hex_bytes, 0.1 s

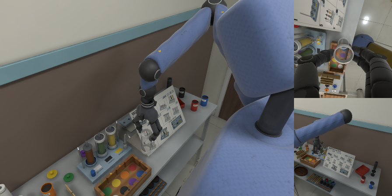R 9 709 684, -1 100 0, 84 0 -54, 49, tips 0 -36 176, 15 35 178, -15 37 178. Base. Camera 1822, 1 58 81, 100 -2 0

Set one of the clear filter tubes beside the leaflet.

800800800800800800C5E8008008008008008008008008008017FE787
